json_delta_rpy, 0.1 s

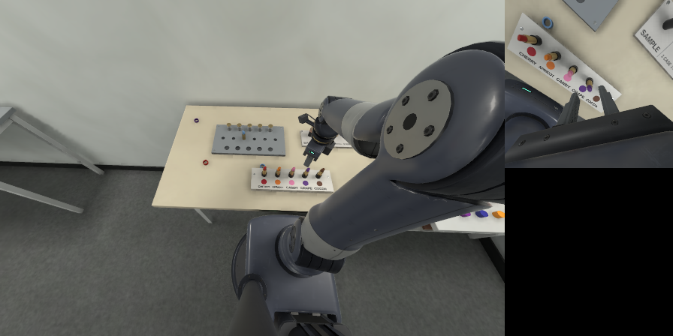R 356 -46 140, 0 0 -100, 83 -56 0, 38. Base. Camera 7 156 664, 50 2 -87, 4 -100 0

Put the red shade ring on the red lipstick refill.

{"arm": {"position": {"x": 3.4, "y": 26.8, "z": -2.0}, "rotation": {"roll": 0.1, "pitch": -0.1, "yaw": -3.1}}}
